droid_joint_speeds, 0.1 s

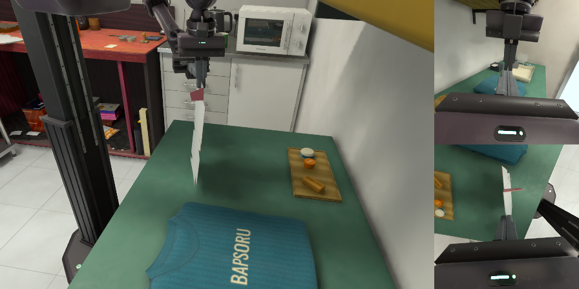R joints 121 -1 -132 105 -43 20 -111, 412 9 323, 1 0 -100, -83 -56 0, 0. L joints -31 47 -23 122 -2 21 21, 371 67 329, 64 -77 1, -77 -64 1, 0. Torso joints 947. Base. Camera 724 -603 568, -33 78 -53, 91 41 4

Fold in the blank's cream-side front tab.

[-0.22, 0.15, 0.21, -0.11, -0.31, -0.03, 1.21, 1.00, 0.20, -0.02, 0.05, -0.12, -0.10, 0.00, 0.14, 1.00, 0.000, 0.000, 0.000, 0.00]
